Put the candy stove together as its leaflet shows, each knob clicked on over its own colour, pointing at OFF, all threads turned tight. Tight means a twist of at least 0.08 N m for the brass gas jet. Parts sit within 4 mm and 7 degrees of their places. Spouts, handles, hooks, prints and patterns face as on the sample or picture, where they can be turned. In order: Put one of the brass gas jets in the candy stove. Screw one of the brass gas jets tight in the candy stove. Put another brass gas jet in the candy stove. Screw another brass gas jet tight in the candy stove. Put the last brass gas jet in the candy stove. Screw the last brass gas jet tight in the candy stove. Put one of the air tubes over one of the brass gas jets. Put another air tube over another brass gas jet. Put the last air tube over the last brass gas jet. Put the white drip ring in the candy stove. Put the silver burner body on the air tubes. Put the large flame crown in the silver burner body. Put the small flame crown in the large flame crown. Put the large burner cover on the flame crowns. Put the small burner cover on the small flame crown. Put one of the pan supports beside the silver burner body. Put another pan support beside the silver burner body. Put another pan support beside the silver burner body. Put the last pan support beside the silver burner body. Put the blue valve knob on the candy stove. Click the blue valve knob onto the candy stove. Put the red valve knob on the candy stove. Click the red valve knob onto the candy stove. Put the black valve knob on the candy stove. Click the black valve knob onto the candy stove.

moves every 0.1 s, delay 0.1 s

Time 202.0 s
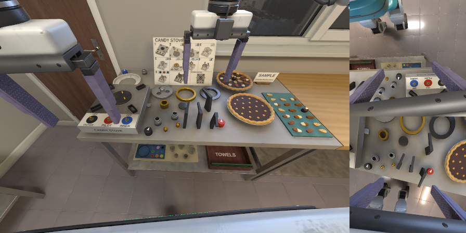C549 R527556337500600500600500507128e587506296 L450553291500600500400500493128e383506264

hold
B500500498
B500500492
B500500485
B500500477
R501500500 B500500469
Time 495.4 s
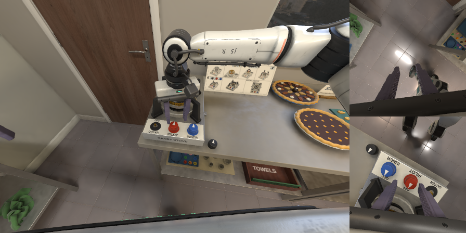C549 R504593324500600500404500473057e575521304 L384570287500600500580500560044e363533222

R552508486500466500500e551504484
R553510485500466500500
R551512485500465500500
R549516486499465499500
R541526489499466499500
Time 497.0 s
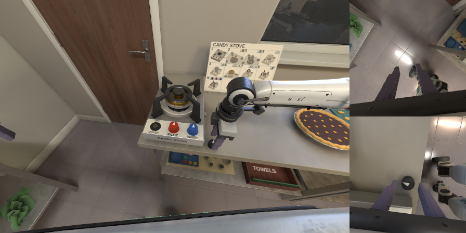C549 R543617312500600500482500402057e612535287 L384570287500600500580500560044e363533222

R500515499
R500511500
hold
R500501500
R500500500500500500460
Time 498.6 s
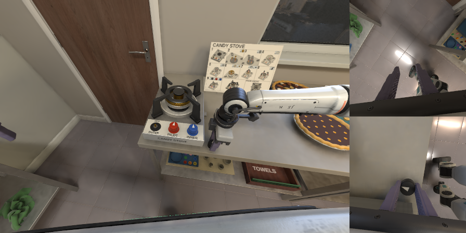C549 R543624312501600500482500402037e612538288 L384571287500600500580500560044e363533222

R500476501500499500500
R498462501500497500500
R494454501499496500500
R485453504499495500500e489477507
R474458507500495500500
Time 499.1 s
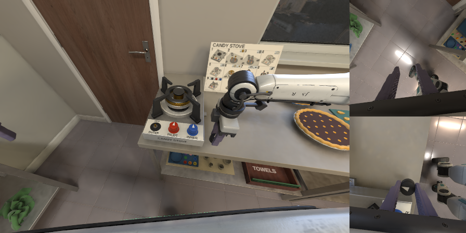C549 R542609313500600500486500401037e612532287 L384571287500600500580500560044e363533222

R463469509500495500500
R455481510500495500500
R451492512500495500500
R449498513500495500500
R449502512500495500500
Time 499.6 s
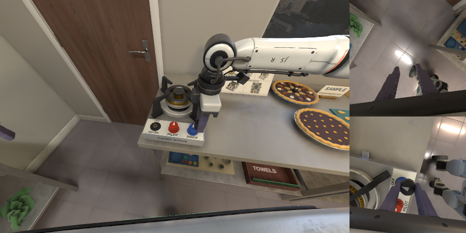C549 R522594318501600500495500400037e594523299 L384570287500600500580500560044e363533222

R449503512501495501500e451500514
R449502513501495501500e451500510
R450502514501495501500e450502507
R451503513501495501500e452503503
R454504512501495501500
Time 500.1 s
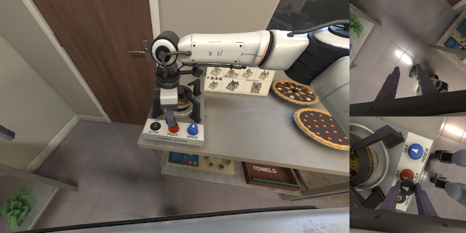C549 R494594325501600499505499400037e566524306 L384570287500600500580500560044e363533222

R468508509501496501500
R482512505
R494510503501499501500
hold
hold
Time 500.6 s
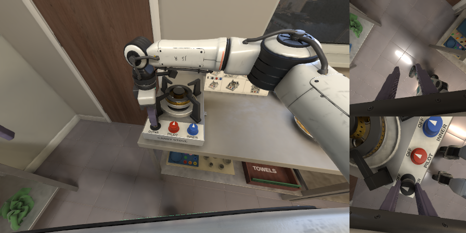C549 R479598328500600500511500401037e550526306 L384570287500600500580500560044e363533222

hold
R500507499500500499500
R500514498
R500514499
R500511500
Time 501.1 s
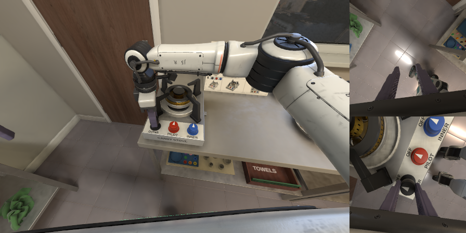C549 R479601328501600500511500401037e550528306 L384570287500600500580500560044e363533222

R500510500
R500509500
R500505500
hold
hold
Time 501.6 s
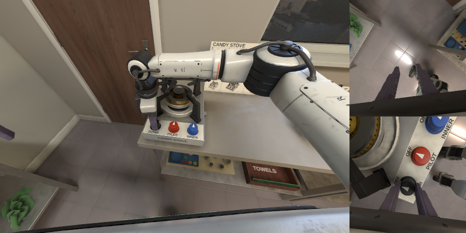C549 R479606328501600500511500401037e550530306 L384570287500600500580500560044e363533222

R500501500500500500515
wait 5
R500500500
hold
hold
R500492501
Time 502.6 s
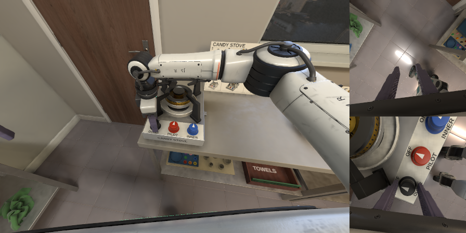C549 R479606328501600500511500401052e550530306 L384570287500600500580500560044e363533222

R500485501
R500482500
R500485500499500501500
R500491501
R500497500500500500500
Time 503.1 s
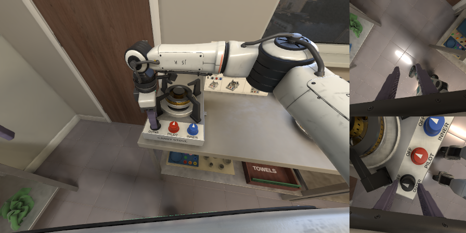C549 R479599328500600500511500401052e550527306 L384570287500600500580500560044e363533222

hold
R500501499500500500460
R500501500500500500460
R500500500500500500460
R500500500500500500460
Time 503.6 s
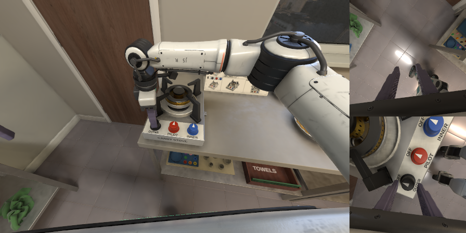C549 R479599328500600500511500401040e550527306 L384570287500600500580500560044e363533222

hold
hold
hold
hold
R500501500
R500504500
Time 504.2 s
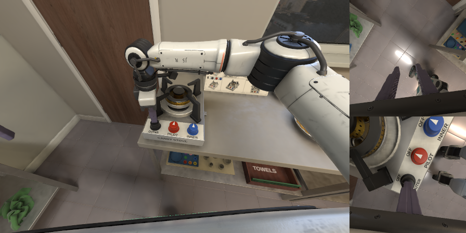C549 R479599328500600500511500401000e550527306 L384570287500600500580500560044e363533222

R500507500
R500509500
R500509500
R500513500
R500516500
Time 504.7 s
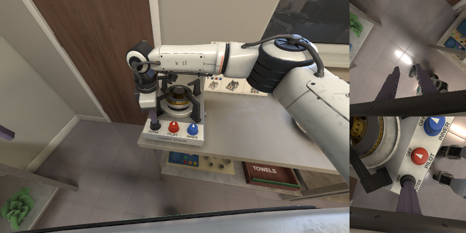C549 R479601329500600500511500401000e550528306 L384570288500600500580500560044e363533222

R500517500
hold
hold
R500519500
R500520500
R500520500
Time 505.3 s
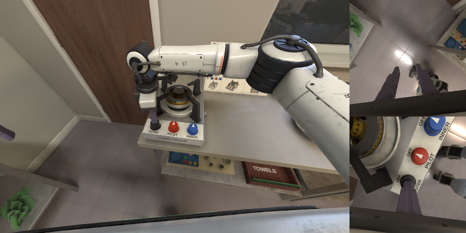C549 R478601329500600501511501401000e550528307 L384570288500600500580500560044e363533223

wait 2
R500514500
R500508500
R499501500
R499494500
R499489500
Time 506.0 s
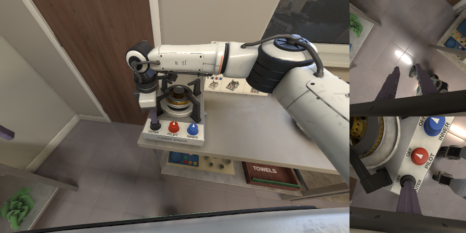C549 R479600328500600500511500401000e550528306 L384570287500600500580500560044e363533222

R500487500500500500540
R501492500500500500540
R500498500500500500540
R500500500500500500540
R500501500500500500536
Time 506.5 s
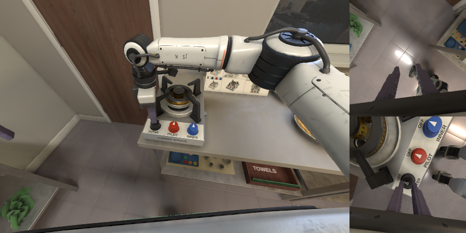C549 R479596328500600500511500401032e550526306 L384570287500600500580500560044e363533222

hold
hold
R500500500
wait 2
R500489500
R500477500
R500464500
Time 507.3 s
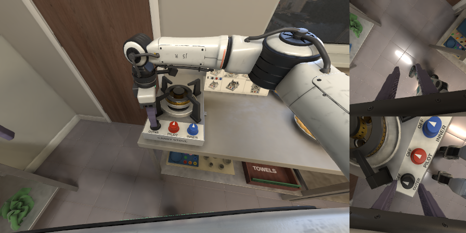C549 R479595328500600500511500401057e550525306 L384570287500600500580500560044e363533222

R501456498500500500540
R507454491500500500540
R514457484500500500540
R518461479500500500540
R518465478499500499540
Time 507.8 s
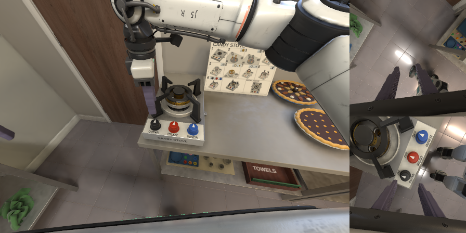C549 R482572324499600500511500401057e554514303 L384570287500600500580500560044e363533222

R514477483499500499526
R509490489
R505497495
hold
hold
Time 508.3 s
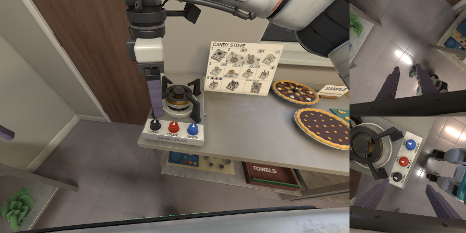C549 R488561317500600500511500401099e561508302 L384570287500600500580500560044e363533222

hold
hold
hold
hold
hold
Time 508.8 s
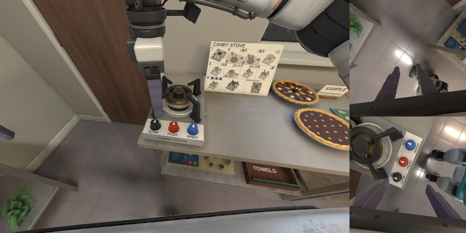C549 R488561317500600500511500401099e560508302 L384570287500600500580500560044e363533222

hold
hold
hold
hold
hold
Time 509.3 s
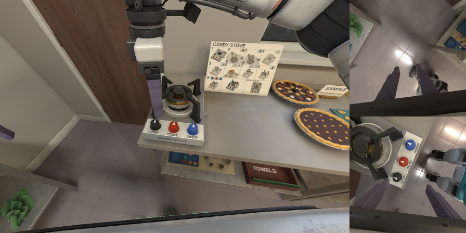C549 R488561317500600500511500401099e560508302 L384570287500600500580500560044e363533222

done
